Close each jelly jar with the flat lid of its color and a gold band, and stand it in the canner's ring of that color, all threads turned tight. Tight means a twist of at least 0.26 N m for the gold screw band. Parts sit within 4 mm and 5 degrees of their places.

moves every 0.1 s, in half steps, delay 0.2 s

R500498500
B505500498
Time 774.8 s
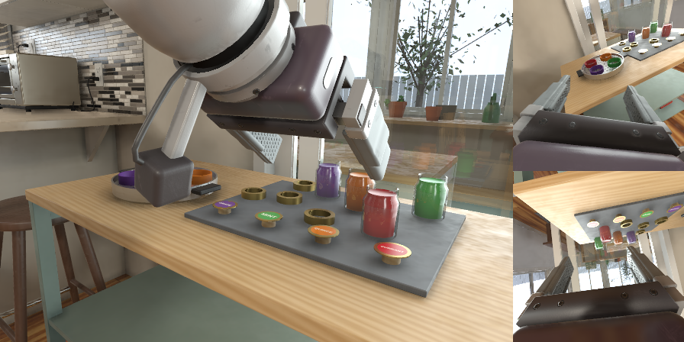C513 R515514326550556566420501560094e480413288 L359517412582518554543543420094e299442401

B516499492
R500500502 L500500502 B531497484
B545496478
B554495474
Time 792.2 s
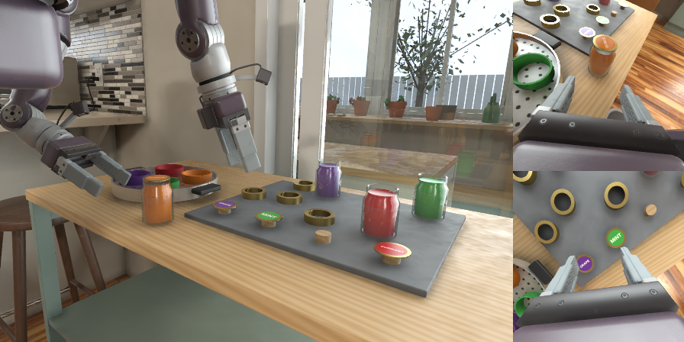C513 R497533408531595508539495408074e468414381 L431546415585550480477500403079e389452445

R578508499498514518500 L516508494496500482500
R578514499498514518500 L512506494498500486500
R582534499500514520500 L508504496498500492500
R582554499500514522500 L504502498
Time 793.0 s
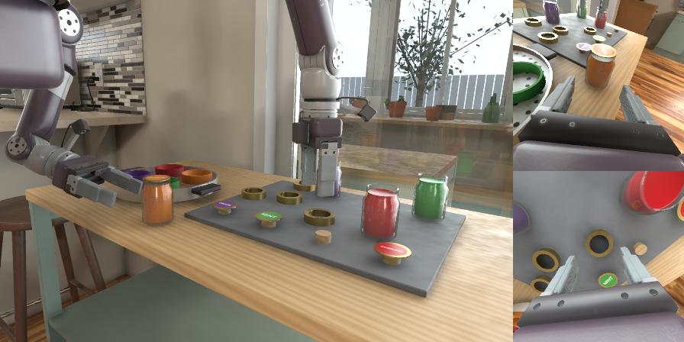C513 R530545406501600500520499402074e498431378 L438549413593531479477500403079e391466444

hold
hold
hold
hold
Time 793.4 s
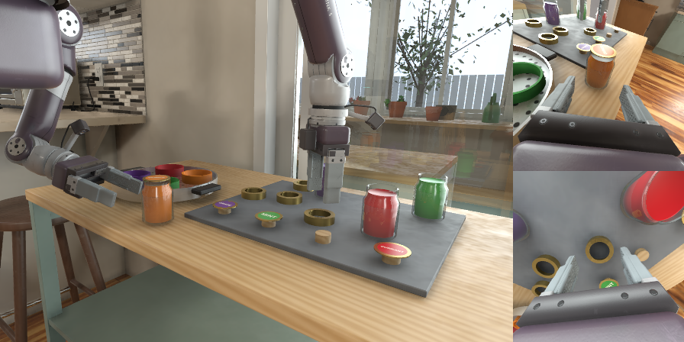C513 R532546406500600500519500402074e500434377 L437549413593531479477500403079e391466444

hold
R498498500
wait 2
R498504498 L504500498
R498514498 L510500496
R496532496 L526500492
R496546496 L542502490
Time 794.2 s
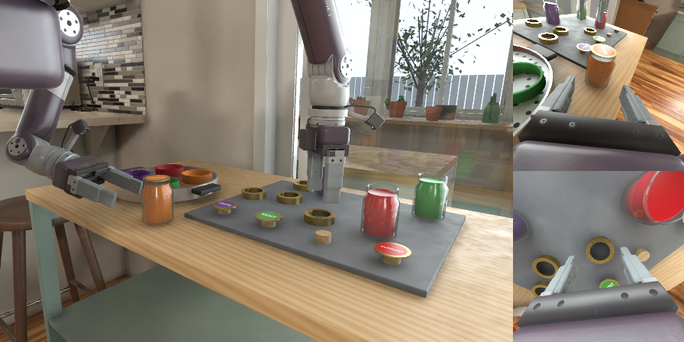C513 R532547406500600500519500402074e500434378 L438549413593531479477500403079e392466444

R496542494 L554502488
R498528496 L558502487
R498512498 L550502488
R498502498500500500460 L538502490
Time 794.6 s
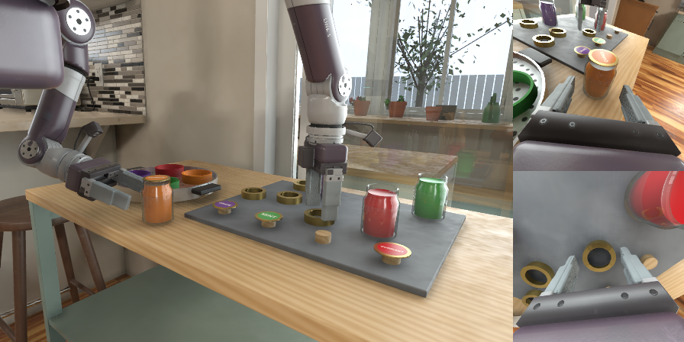C513 R531555405500600500519500402074e501441378 L446550411593531478477500403079e402466438

R498498500500500500460 L520500494
R498498500500500500460 L506498498500498500460
R496498500500500498490 L500498500500498500460
R496498500500500498490 L498498500500500500460
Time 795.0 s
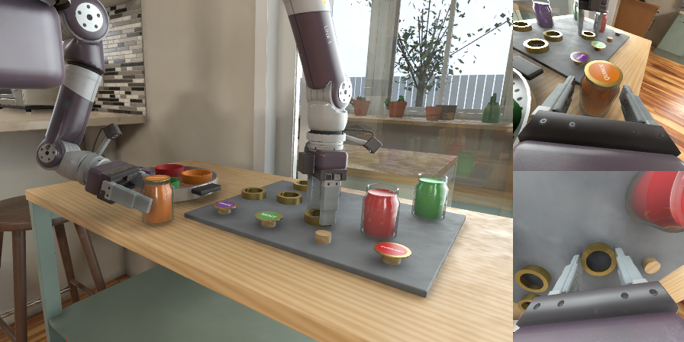C513 R531557405500600500519500402058e501443379 L455550409593531478477500403079e410466432

R498498500500500500490 L498500500500500500490
L498500500500500500490
L498500500500500500490
R496496498
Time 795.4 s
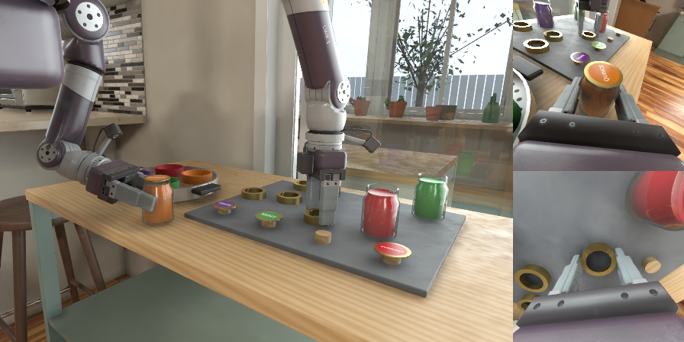C513 R531557405500600500519500402058e501443379 L456550409593531479478500402059e411466432

R490490498500498500500
R480476500500492500500
R450448502500482500500
R418420505500470500500
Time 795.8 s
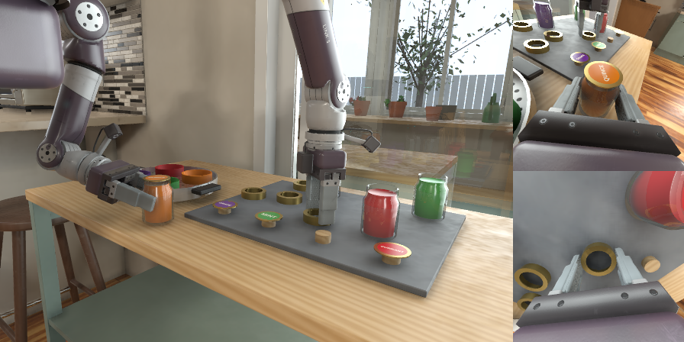C513 R530556405500600500520500402058e501442379 L456550409593531479478500402059e410466432

R392400505498460500500
R380396507498456502500
R374416505498454502500
R374442505498452502500
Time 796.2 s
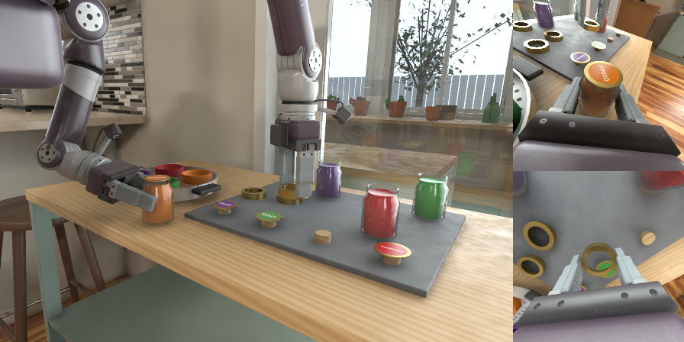C513 R515542406502600501539500408058e491424381 L456550409593530479478500402059e410466432

R374470505498452504500
R374490505498454504500
R374498505500454502500
R376500505500454502500
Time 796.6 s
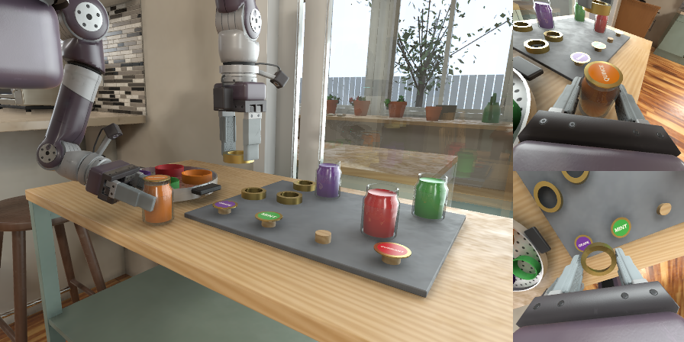C513 R489529408501600500568499427058e474408383 L456550409593530479478500402059e411466432

R382508505500456502500
R392518505500460502500
R422526503500470502500
R454528500500482502500
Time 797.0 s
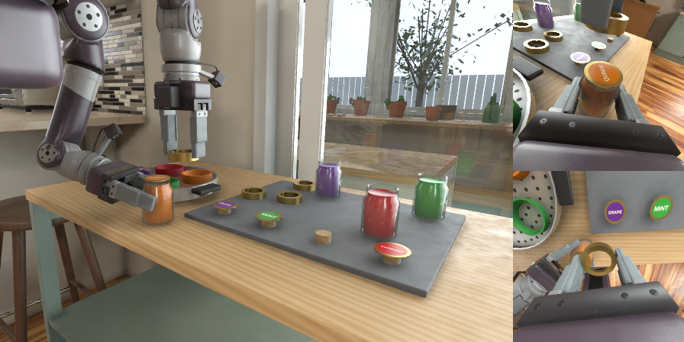C513 R460530410501600500590499456058e453407390 L456550409593530479478500403059e411466432

R480520500
hold
hold
hold
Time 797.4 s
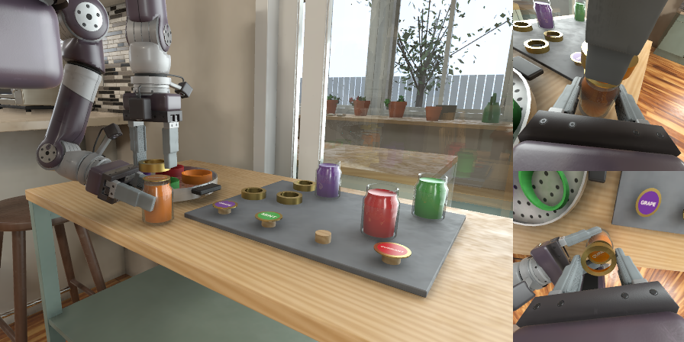C513 R452535410500600500594500467058e449410392 L456550409593530479478500403059e411466432

R502504496
R504510496
R504520496
R502526498
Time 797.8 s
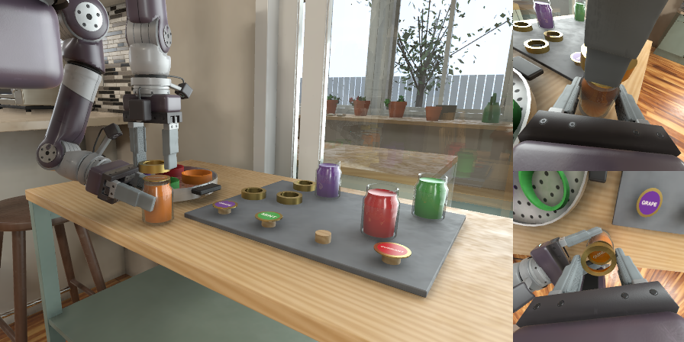C513 R452535410500600500594500467058e449411393 L456550409593530479478500403059e411466432

R500524498
R498520500502504500500
R498510498500530500500
R500508498500560500500
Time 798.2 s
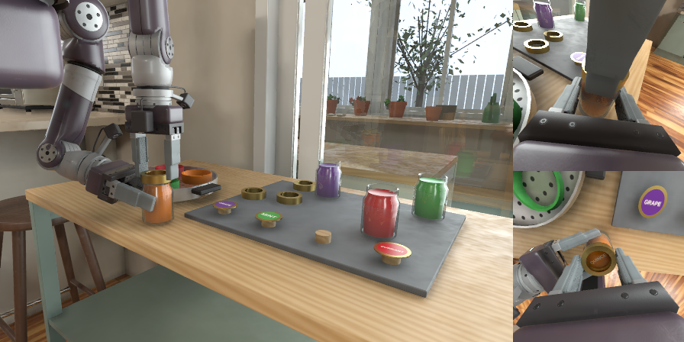C513 R452540410500600500594500467058e450415395 L456550409593530479478500402059e411466432

R500508498500588500500
R498508498500610498500
R498508498500620498500
R498508498500620500500
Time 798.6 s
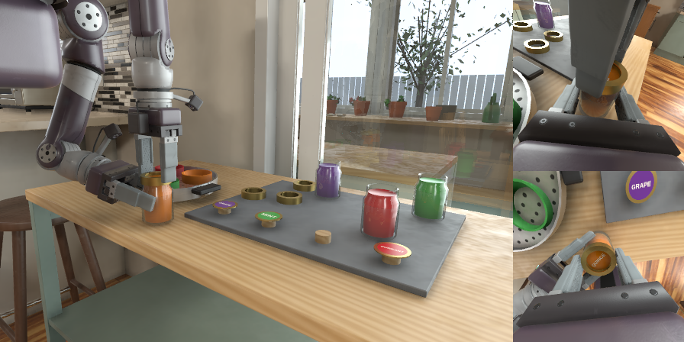C513 R453541410500600500574500433058e450415395 L456550409593530479478500403059e410466432

R498508500500620500500
R498508500500622500500
R498508500500622500500
R498506502500622500500
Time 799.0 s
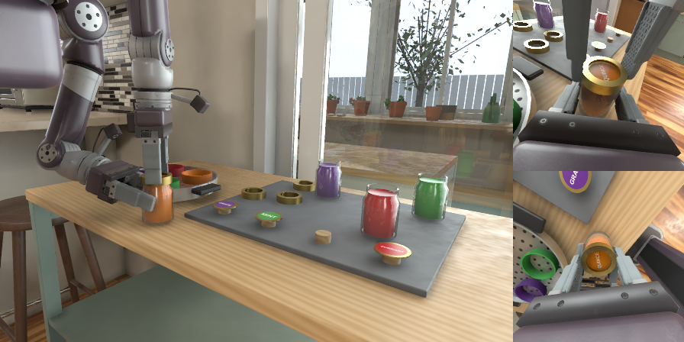C513 R453541410500600500496500400058e450415395 L455550409593530479478500403059e410466432

R498506502500622498500
R498506502500622498500
R498506502500622500500 L500500498
R500506504500622500500
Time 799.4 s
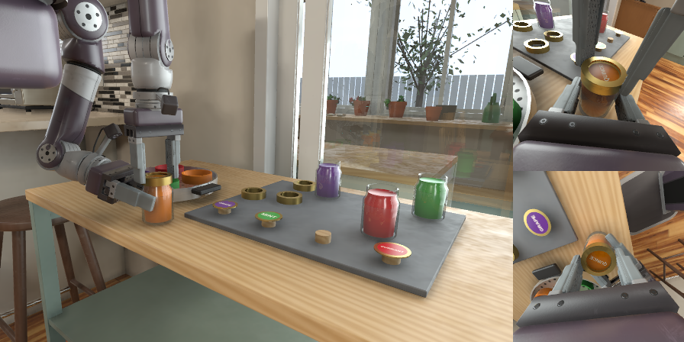C513 R452541409500600500420500440058e450416395 L455550409593530479478500403059e410466432

R500506504502622500500
R500506504502620498500
R502504504502620498500
R502504504500622498500
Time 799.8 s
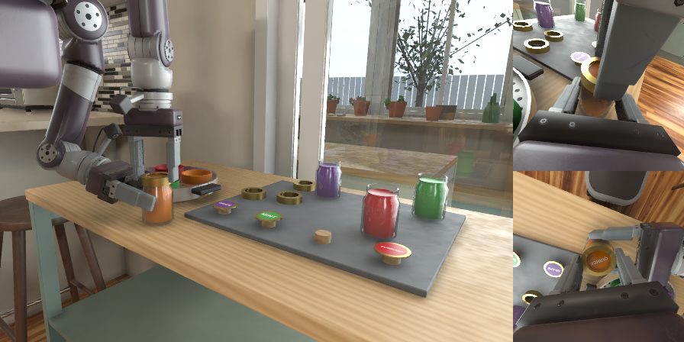C513 R452541409500600500403500525058e450416395 L456550409593530479478500402059e410466432

R502504502500622498500
R502504502502622498500
R504504502500622498500
R504504502500620498500
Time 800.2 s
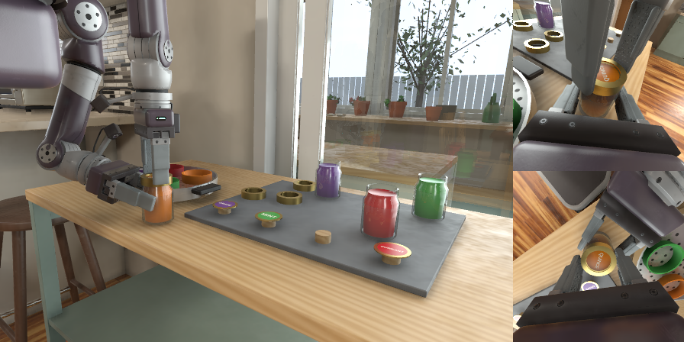C513 R452541410500600500457500590058e450416396 L456550409593530479478499402059e411466432

R504504500500620498500
R502504500500622498500
R502502498500622500500
R502502498500618500500
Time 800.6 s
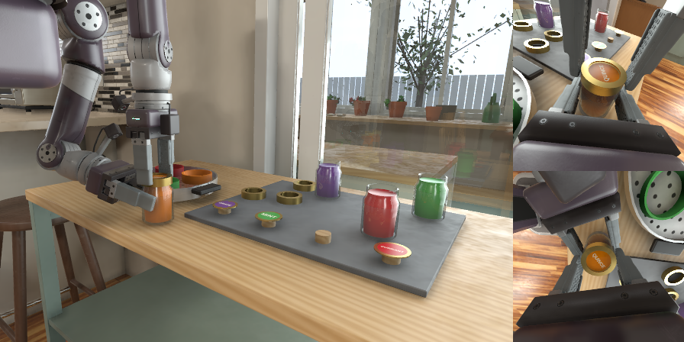C513 R452541410500600500543500590058e450416396 L456550409593531479478500402059e411466432

R502502498500600500500
R502502498500578498500
R500502498500546500500
hold
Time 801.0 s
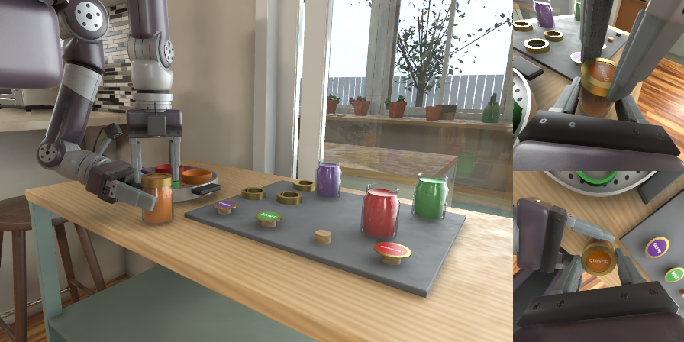C513 R452541410500600500596500529058e450416396 L456550409593531479478500402059e411466432

hold
hold
R500502498500500500510
hold
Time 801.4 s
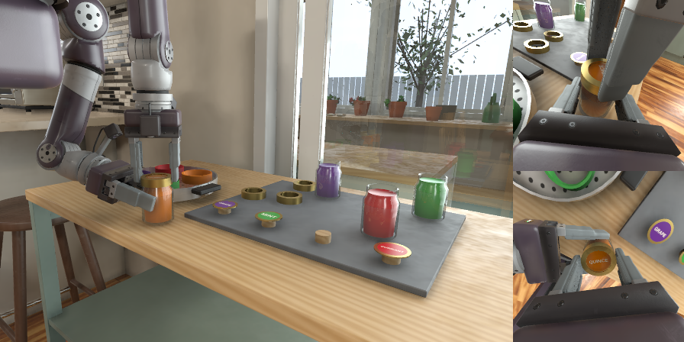C513 R452541410500600500600500510058e450416396 L456550409593530479478500402059e411466432

hold
R500498498
R500496498500480500500
R500494498500446500500
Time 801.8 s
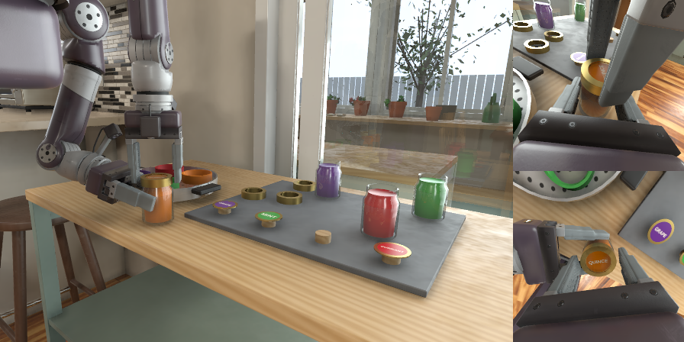C513 R452542410500600500600500510068e450416396 L456550409593530479478500402059e411466432

R500494498500414500500
R500496498500392500500
R498498498500382500500
R498498498500380500500
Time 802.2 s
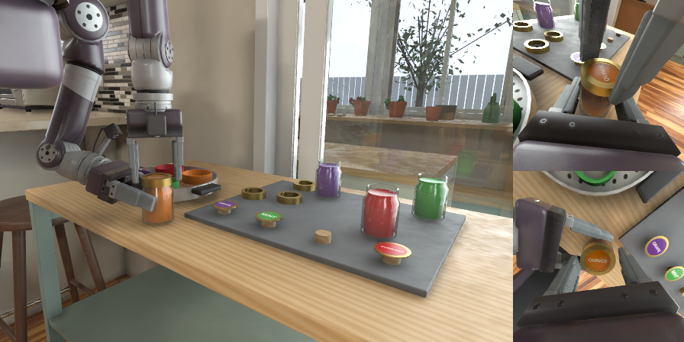C513 R452541410500600500590500544068e450416395 L456550409593530479478500402059e411466432

R500498498500380500500
R500498498500380502500
R500500498498382502500
R500500500500380500500
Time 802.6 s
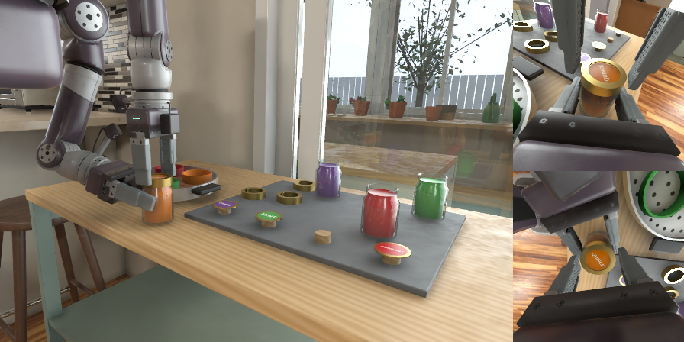C513 R452541410501600500523499597068e450415395 L456550409593530479478500402059e411466432

R500498500500380500500
R498498498500380500500
R498500498500388500500
R500502498500398502500
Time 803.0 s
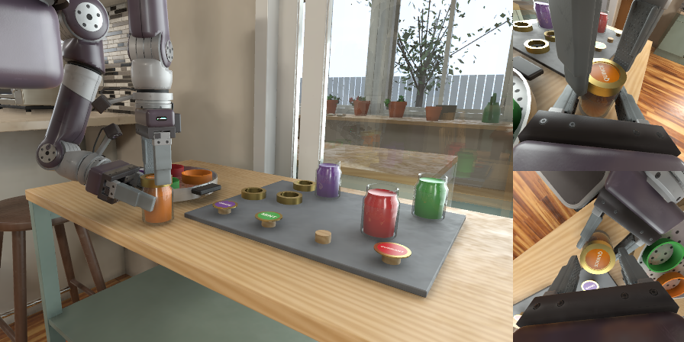C513 R452541410500600500431500572068e450416396 L456550409593530479478500402059e411466432

R500502498500426502460
R500500498500466500460
R500500498500492500490
R500500498500500500490
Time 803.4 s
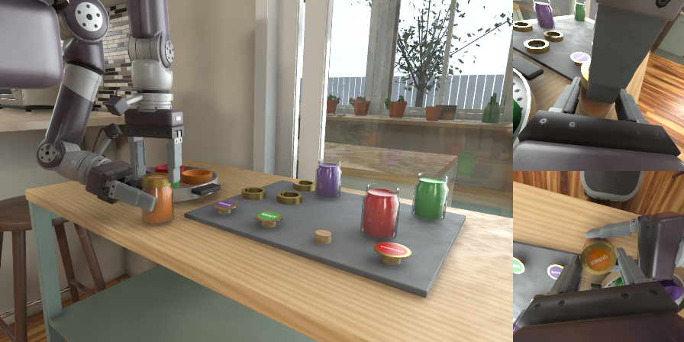C513 R452541410500600500402500520057e450416396 L456550409593530479478500402059e411466432

R500500498500500500490
hold
R500500498500512500500
R500502498500536500500
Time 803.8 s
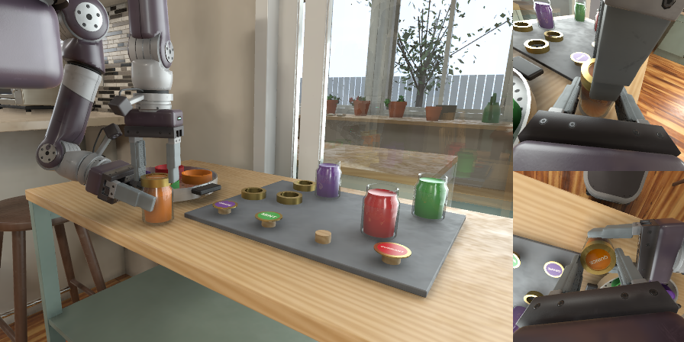C513 R452541410500600500401500516057e450416396 L456550409593530479478500402059e411466432

R500502498500566500500
R500502498500596498500
R500502498500616498500
R498502498500620498500
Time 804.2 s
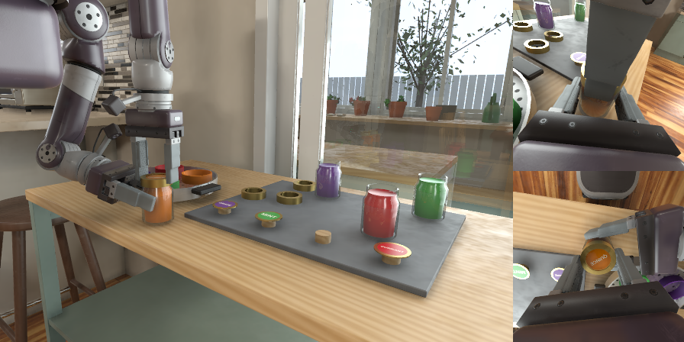C513 R452541410500600500408500540057e450416396 L456550409593530479478500402059e411466432

R498502498500622500500
R498502500500622500500
R498502500500620500500
R498502500500620498500
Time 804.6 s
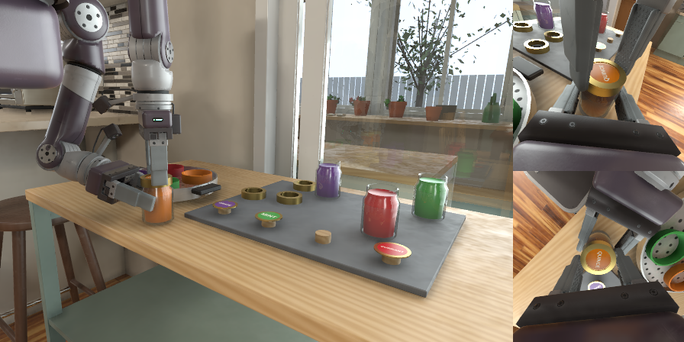C513 R453541410500600500471500596057e450416396 L455550409593530479478500403059e410466432

R498500500500620498500
R498500502500620500500
R498500502500608500500
R500500502500588500500
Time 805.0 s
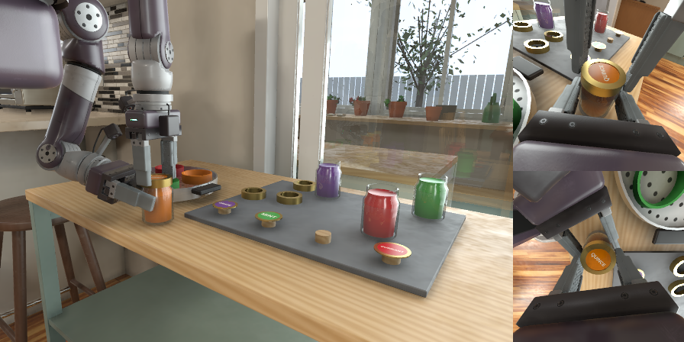C513 R453542410500600500556500583057e450416396 L455550409593530479478500403059e410466432

R500500500500560498500
hold
R500500500500512500500
R502500500500508500500
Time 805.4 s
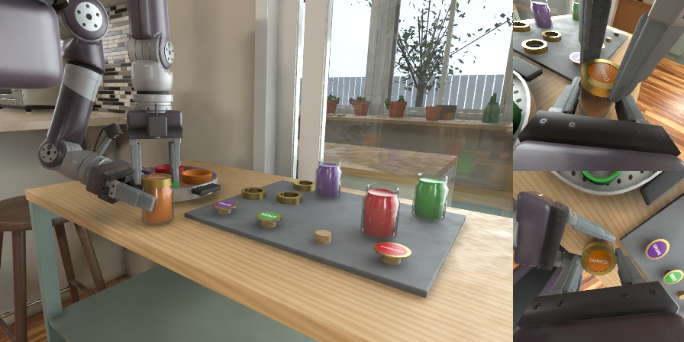C513 R452542410500600500593500538058e450416396 L456550409592530477475500403059e410466432

hold
hold
hold
R500500500502506500510
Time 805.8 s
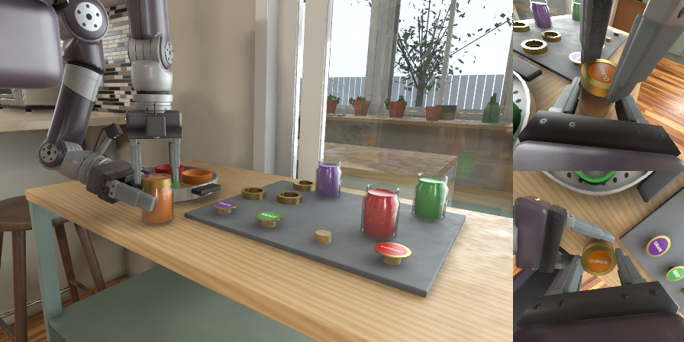C513 R452542410500600499594500535057e450416396 L456550409592530477475500403059e410466432

hold
hold
R500498498
R500492498
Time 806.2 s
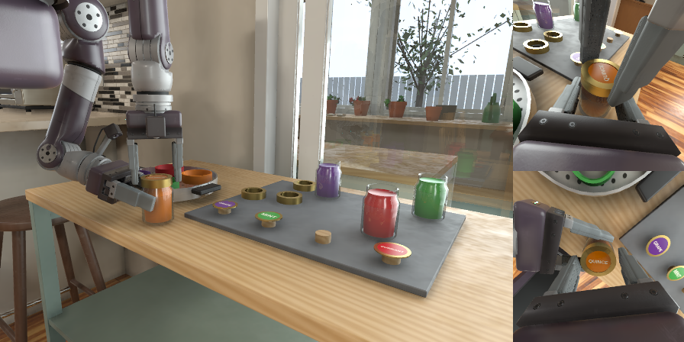C513 R452542410500600500594500533067e450416396 L456550409593530479478500403059e410466432

R500484496
R512464492502504500500
R530438486506508502500
R548434478508514504500
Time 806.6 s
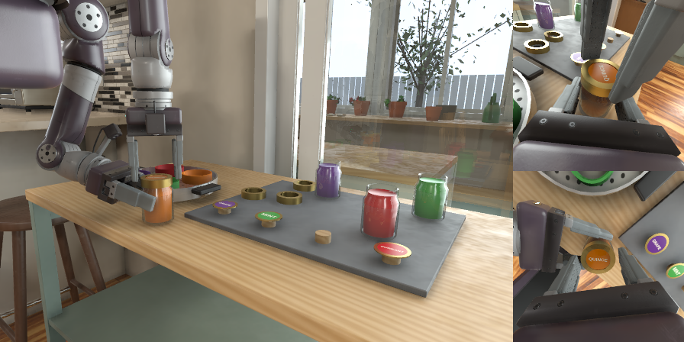C513 R453540410500600500595500532067e450415396 L456550409593530479478500402059e411466432

R564452471512518506500
R574470465514520506500
R584482457516524504500
R594492453518528504500
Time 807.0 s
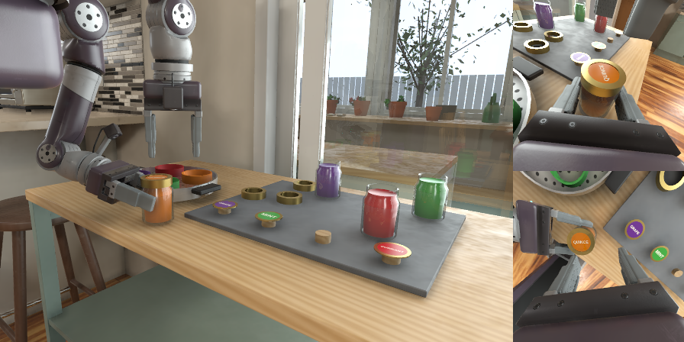C513 R464528406497600508598501521067e458404385 L456550409593530479478500403059e411466432

R604500451520530502500
R608500451522530500500
R610500453522532500500e545524428 L500498498
R614502453522532498503
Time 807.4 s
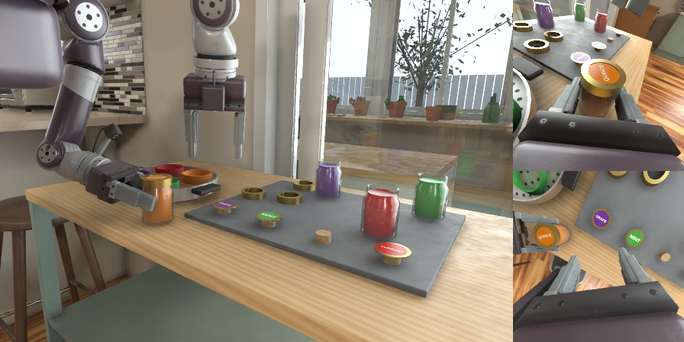C513 R485526396497597524600503501067e469406364 L456550409593530479478500402059e410466432

R616510453522532496500 L500482500
R616518451522532494500 L500460500
R614526451522534492500 L500440500
R616534451520534488500 L498432498
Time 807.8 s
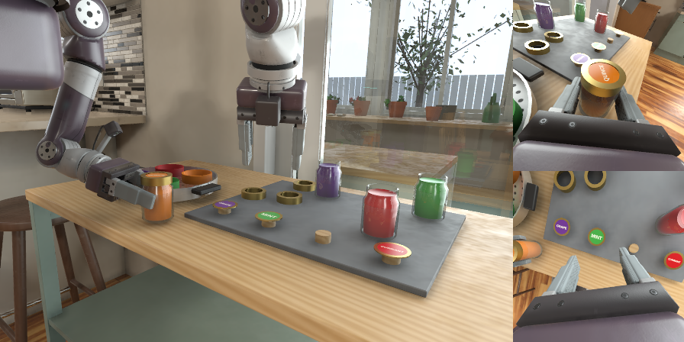C513 R510528386505592540598504479070e477412349 L456548409593531479478500402059e411465432

R616536449520532488500 L498444498
R616536449520532486500 L500468500
R606534453516532486500 L500488500
R590528459514528488500e532556476 Le502500500
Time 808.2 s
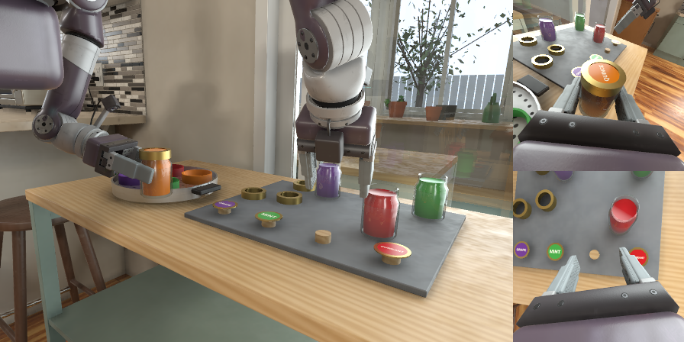C513 R538536374524582551589502454070e488429336 L456536409593531479478500402059e411452432

R562518471510518490500
R530508486504510494500
R508500496
hold
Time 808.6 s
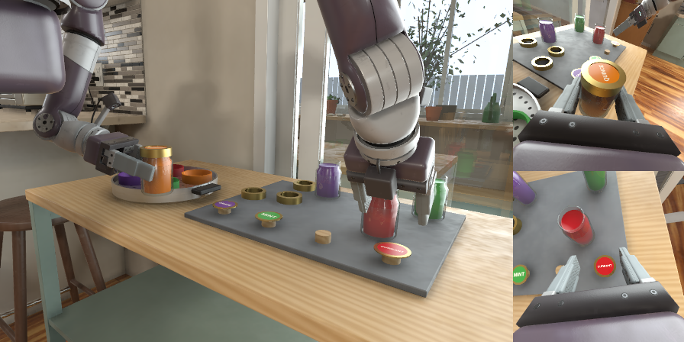C513 R552540368536577553582501443070e492437332 L456536409593531479478500402059e411451433

hold
hold
R500506500 L500496506502496500500
R498516500 L500496516504490500500
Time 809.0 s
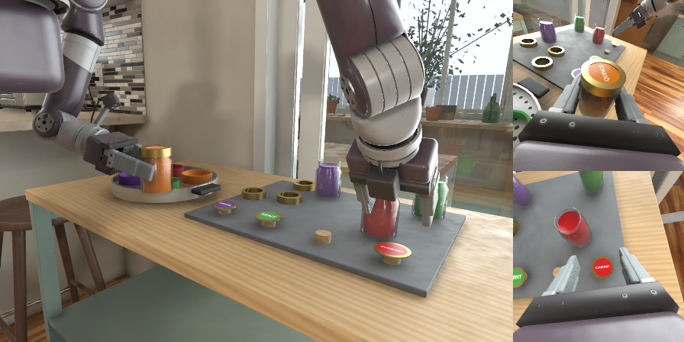C513 R552540368537577552581500442070e492438332 L456536409593531479478500402059e411451433

R498532498 L506494536510480498500
R498544498 L511492558516468498500
R498544498 L515492576520458500500
R498536498 L515492584522454502500
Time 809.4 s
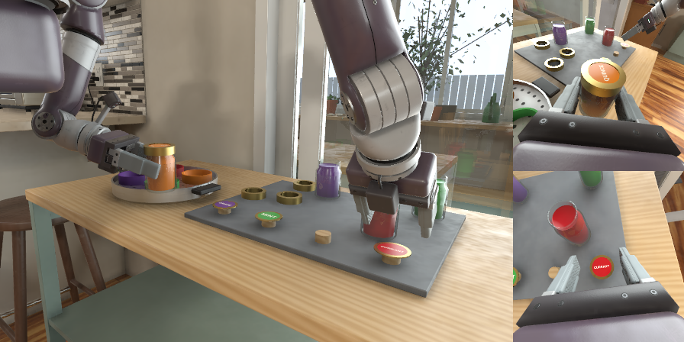C513 R552546368537577552582500442070e494442332 L457535415595531491489505401059e412451432

R498518498 L515490586518450502500
R498504498500500498477 L513490586512448502500
L509492586508446502500
L507494582504446500500
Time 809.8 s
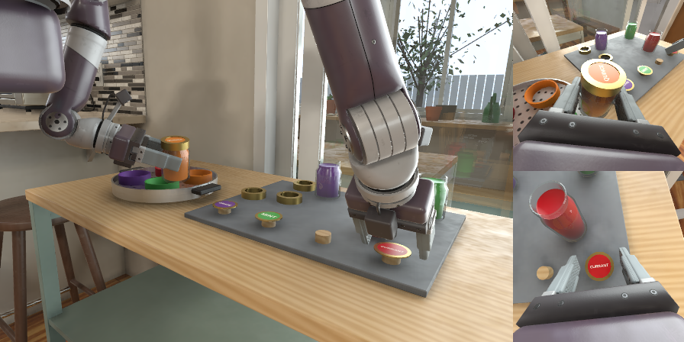C513 R553553367537577553582500442070e495449332 L461534432591531527522518404059e416449427

L507496570498452498500
L504496556496458496500
L504496550496462496500
L502498544496466496500
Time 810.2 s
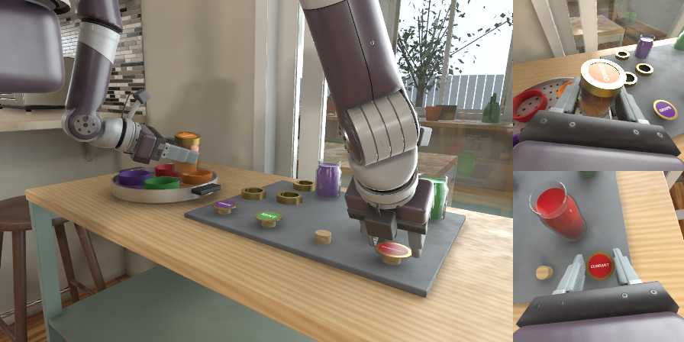C513 R553553367537576552582500442050e495449332 L463533448576531557554518418059e423448419

L500496540496470494500
L500496536494470492500
L500496534494470490500
R496494500 L500494534494470490500
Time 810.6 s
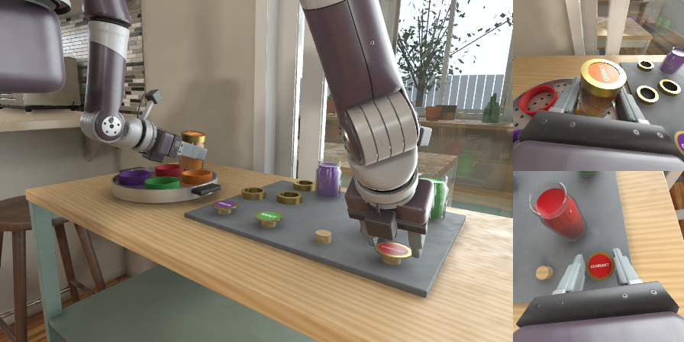C513 R553553367537577552582500442050e495449332 L464533458561531573573513433059e426447414

R496488500 L502494546494464488500
R498476500 L502496552492460488500
R498446502 L502498536494470490500
R494418508500496500500 L500496516498484494500e488514488
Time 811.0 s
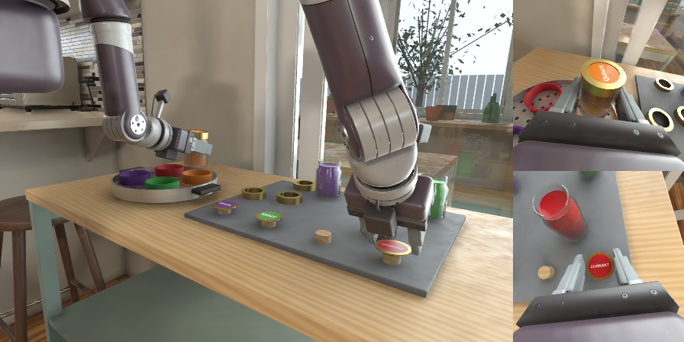C513 R552551367537576552582500442050e494448332 L465533467544530584588504453059e423449410

R486406530500486500500e496454504 Le482512486
R482412548500476500500
R482440548500478500500
R486466538500482502500
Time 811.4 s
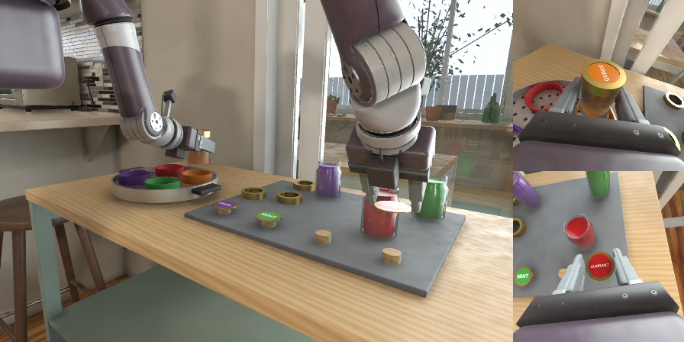C513 R551535372534576555585500448050e491436333 L465533470536531588593500462059e422451408

R492486520
hold
R496496500
hold
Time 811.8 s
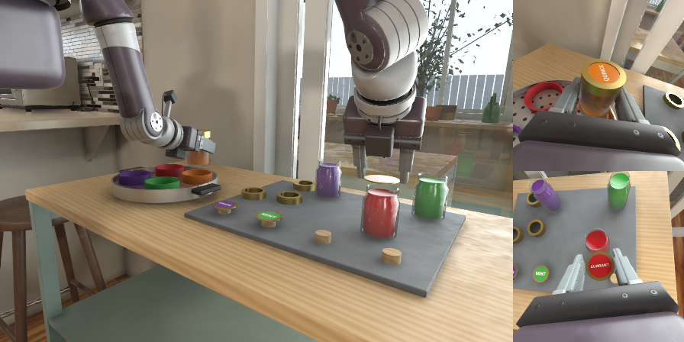C513 R549529378528577557590500456050e491430336 L465533471536531588593500462059e422451408

hold
hold
hold
L496496500
hold
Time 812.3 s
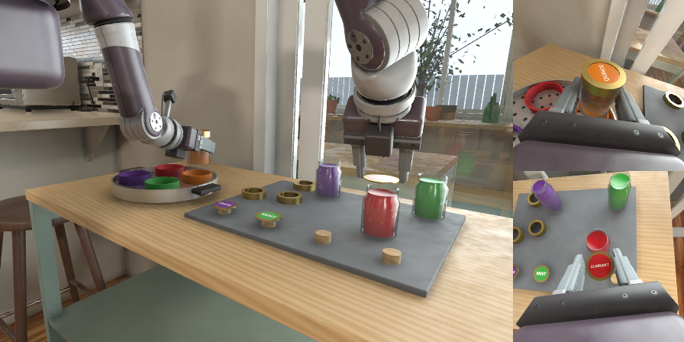C513 R549529378528577558590500457050e491430336 L465533470536531588593500462059e422451408

hold
hold
R500500506 L492498496
R504502516 L488498492
R514506536e522508524 L488500492
